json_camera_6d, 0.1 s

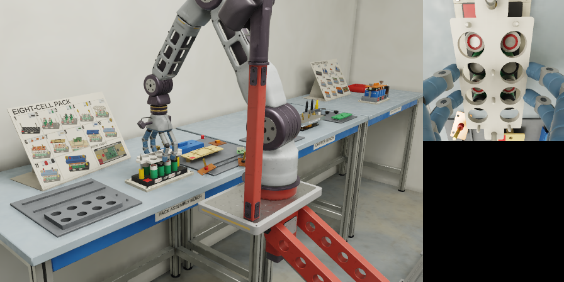R -186 47 1486, -2 96 27, -75 -19 63, 74, tips 19 -45 147, 18 45 147, -18 44 146, -18 -45 146. Base. Camera 1430, 1 -96 -29
{"arm": {"position": [-0.186, 0.047, 1.486], "rotation": [-0.658, 0.196, -0.727, -0.753, -0.193, 0.629], "gripper": 0.074, "thumb": [0.019, -0.045, 0.147], "index": [0.018, 0.045, 0.147], "middle": [-0.018, 0.044, 0.146], "ring": [-0.018, -0.045, 0.146]}, "base": [0.000, 0.000, 0.000]}

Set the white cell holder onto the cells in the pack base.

{"arm": {"position": [-0.187, 0.053, 1.488], "rotation": [-0.658, 0.196, -0.727, -0.753, -0.193, 0.629], "gripper": 0.059, "thumb": [0.019, -0.022, 0.143], "index": [0.018, 0.010, 0.139], "middle": [-0.018, 0.009, 0.139], "ring": [-0.018, -0.009, 0.139]}, "base": [0.000, 0.000, 0.000]}
